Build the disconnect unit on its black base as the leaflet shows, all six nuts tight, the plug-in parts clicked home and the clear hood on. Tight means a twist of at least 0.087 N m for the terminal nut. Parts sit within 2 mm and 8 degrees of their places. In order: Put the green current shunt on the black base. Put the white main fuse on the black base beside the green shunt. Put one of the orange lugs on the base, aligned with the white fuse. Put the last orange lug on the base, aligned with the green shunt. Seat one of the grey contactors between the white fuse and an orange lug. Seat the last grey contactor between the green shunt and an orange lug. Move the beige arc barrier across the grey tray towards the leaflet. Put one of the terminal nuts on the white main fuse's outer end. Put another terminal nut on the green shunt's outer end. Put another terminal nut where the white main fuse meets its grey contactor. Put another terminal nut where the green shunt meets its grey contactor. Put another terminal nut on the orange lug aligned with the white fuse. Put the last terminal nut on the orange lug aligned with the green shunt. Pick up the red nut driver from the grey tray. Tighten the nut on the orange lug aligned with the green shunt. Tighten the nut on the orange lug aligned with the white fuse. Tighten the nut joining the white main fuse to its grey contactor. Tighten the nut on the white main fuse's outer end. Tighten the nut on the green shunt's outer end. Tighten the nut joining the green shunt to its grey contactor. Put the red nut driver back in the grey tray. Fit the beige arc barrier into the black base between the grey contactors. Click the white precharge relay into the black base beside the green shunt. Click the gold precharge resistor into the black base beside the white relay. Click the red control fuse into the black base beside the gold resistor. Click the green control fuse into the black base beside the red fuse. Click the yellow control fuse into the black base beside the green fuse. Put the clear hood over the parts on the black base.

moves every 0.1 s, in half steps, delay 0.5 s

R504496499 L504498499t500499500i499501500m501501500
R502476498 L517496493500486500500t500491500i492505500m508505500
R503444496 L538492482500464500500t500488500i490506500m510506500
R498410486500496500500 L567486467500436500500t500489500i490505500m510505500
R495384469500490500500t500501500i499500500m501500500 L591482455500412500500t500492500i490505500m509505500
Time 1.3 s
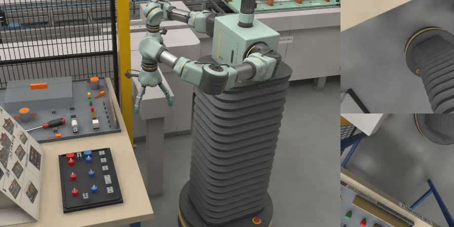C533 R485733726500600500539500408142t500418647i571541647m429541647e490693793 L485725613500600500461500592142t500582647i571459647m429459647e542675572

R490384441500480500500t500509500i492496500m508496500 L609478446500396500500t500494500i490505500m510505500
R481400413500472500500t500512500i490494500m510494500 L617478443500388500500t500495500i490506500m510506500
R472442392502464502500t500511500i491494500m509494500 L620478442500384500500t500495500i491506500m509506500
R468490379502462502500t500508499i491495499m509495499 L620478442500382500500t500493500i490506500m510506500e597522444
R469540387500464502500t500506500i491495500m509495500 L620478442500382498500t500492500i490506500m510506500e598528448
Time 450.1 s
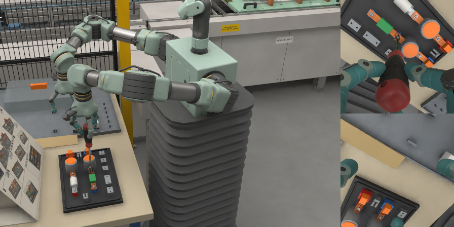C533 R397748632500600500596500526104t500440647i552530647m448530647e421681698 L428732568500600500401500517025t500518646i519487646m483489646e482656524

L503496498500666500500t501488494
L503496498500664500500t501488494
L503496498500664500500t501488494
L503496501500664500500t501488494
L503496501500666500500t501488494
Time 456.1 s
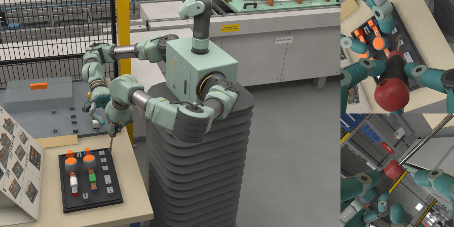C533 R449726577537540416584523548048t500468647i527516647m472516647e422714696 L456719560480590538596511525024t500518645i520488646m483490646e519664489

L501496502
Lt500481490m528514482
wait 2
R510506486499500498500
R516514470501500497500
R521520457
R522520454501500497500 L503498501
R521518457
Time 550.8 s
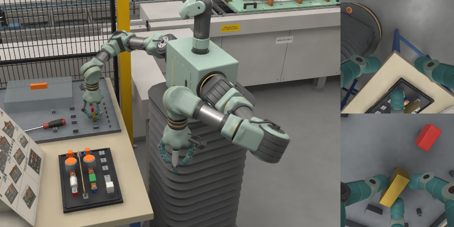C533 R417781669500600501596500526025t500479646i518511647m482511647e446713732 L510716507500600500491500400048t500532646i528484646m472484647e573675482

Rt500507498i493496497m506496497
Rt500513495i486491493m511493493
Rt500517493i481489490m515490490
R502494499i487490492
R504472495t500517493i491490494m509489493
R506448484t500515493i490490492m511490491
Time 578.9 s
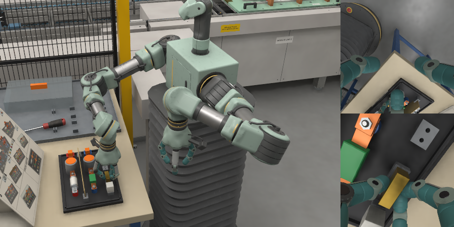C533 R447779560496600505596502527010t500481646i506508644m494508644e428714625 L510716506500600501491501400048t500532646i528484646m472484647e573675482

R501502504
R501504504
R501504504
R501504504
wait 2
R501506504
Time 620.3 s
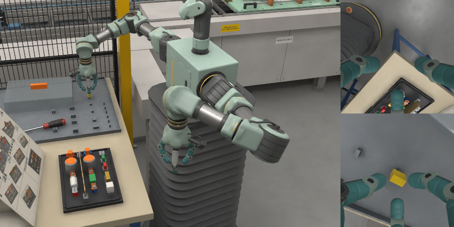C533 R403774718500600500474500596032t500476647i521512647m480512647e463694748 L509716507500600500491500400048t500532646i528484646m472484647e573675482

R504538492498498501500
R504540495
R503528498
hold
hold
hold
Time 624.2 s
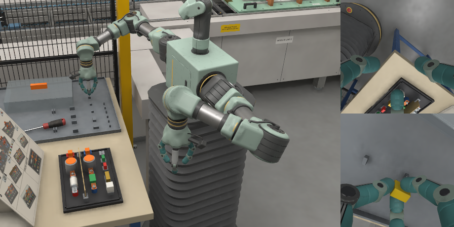C533 R405773710500600500490500599009t500488646i511506646m489506646e461694747 L510716507500600500491500400048t500532646i528484646m472484647e573675482

R543490356502614499500e414504425
R543490356502616499500e412504419
R541490357502616499500e413512409
R542490354500616500500e413514399
R543492356502614499500
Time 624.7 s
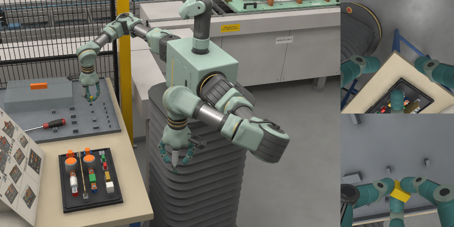C533 R412770683501600501559499581009t500488646i511506646m489506646e450694739 L509716507500600500491500400048t500532646i528484646m472484647e573675482

R542490354502614499500
R541492357502616499500i480491487m521491487
R541490357502616499500
R541492357502616499500
R543492356502614499500
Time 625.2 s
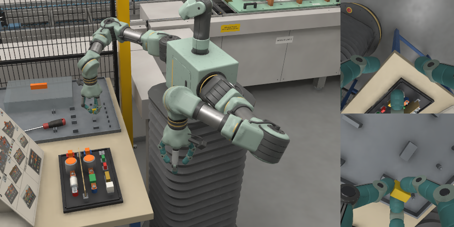C533 R420768654502600501599498517009t500488646i511506646m489506646e432696721 L510716507500600500491500400048t500532646i528484646m472484647e573675482

R541494357503614501500
R541504360503612501500
R538518371503604501500
R529538403501578502500
R520552441500550500500
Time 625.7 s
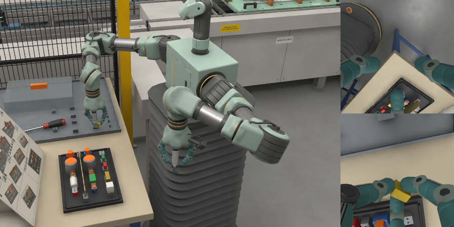C533 R427767626503600501582498443009t500488646i511506646m489506646e420703695 L510716507500600500491500400048t500532646i528484646m472484647e573675482

R509544474500524500500
hold
hold
hold
hold
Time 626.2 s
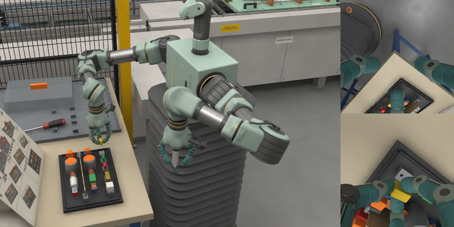C533 R434771602503600501533500405008t500488646i511506646m489506646e418714671 L510716506500600501491501400048t500532646i528484646m472484647e573675482

hold
hold
R501498504
R500498507t500513493i479492487m521492487
hold
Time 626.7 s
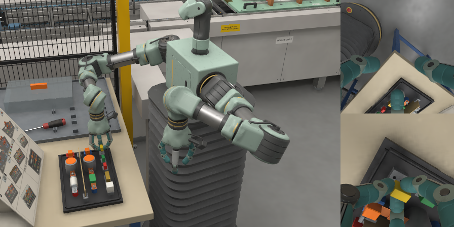C533 R434775601504600501529500404008t500488646i511506646m489506646e418717669 L510716507500600501491500400048t500532646i528484646m472484647e573675482

R501498504
hold
hold
R501498502499504503500
R501498504497506507500
R502500506497508507500
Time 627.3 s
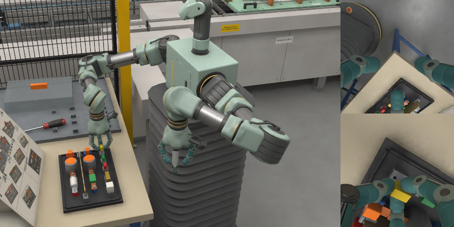C533 R434775601504600501529500404008t500488645i511507646m489506646e418717670 L510716507500600501491501400048t500532646i528484646m472484647e573675482

R502504506
R501508504
R501510502
R501512502
R501512502
R502512503
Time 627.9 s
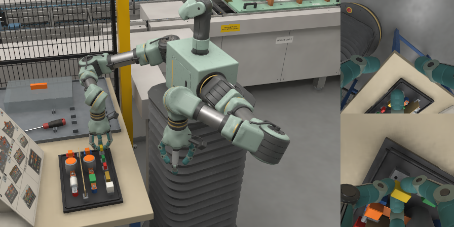C533 R434775602501600500525500403008t500489645i511507646m489506646e418717670 L510716507500600501491501400048t500532646i528484646m472484647e573675482

R502514503
R502516503
R501518504
R501518504
R501520504
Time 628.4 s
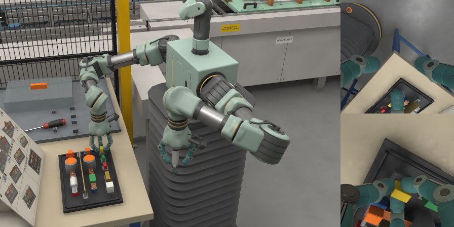C533 R434778602501600500525500403008t500489645i511507646m489506646e419719670 L510716507500600501491501400048t500532646i528484646m472484647e573675482

R501520502
R501522502501500502500
R499498503500500500500
Rt500513493i481489488m519489488
hold
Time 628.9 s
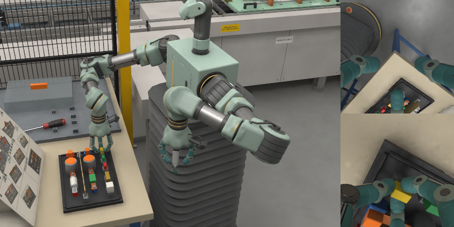C533 R434780602500600499525499403008t500489645i511507646m490506646e419720671 L510716507500600501491501400048t500532646i528484646m472484647e573675482

hold
hold
hold
Rt500512494i482491490m518490489
R502500503t500505498i492496496m508495496
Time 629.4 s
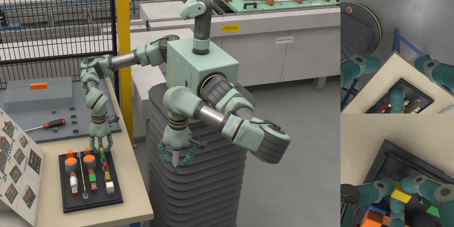C533 R434780602501600499525499403008t500489645i512506645m490506646e419720671 L510716506500600501491501400048t500532646i528484646m472484647e573675482

R502500503501500502500t500499500i501500500m499500500
Rt500498500i501501500m499501500
Rt500497500i502501500m498501500
Rt500496500i503502500m497502500
Rt500495500i505503500m494504500
Rt500495501i506504501m493505501
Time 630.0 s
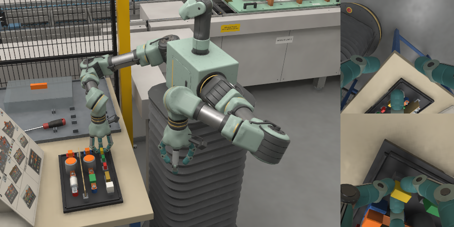C533 R434779602500600499525499403009t500488646i512506646m489506646e419720671 L510716507500600501491501400048t500532646i528484646m472484647e573675482

R501498502i506504501m493505501
Rt500498501i501502501m497502501
Ri499500500m500499500
R499478503t500499500m501499500
R497454507
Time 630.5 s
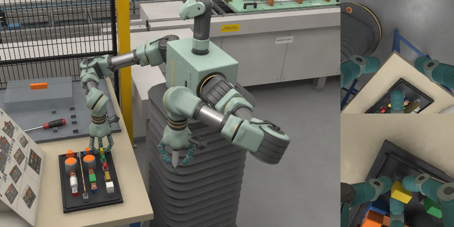C533 R434780602500600500525500403019t500483646i516508646m485508646e419720671 L510716507500600501491501400048t500532646i528484646m472484647e573675482

R481436525m501500500
R459432550t500498500i501501500m499501500
R436442577t500493500i506503500m495503500
R420454592t500493500
R412466602500502500500
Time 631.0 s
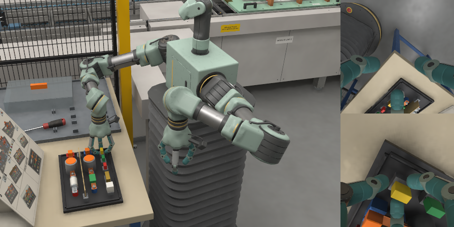C533 R434779602500600500525500403026t500480647i519511647m481511647e419719671 L510716507500600501491501400048t500532646i528484646m472484647e573675482

R409474605
R409478605m499501500
R409480605
R411484603500502500500
R412486602
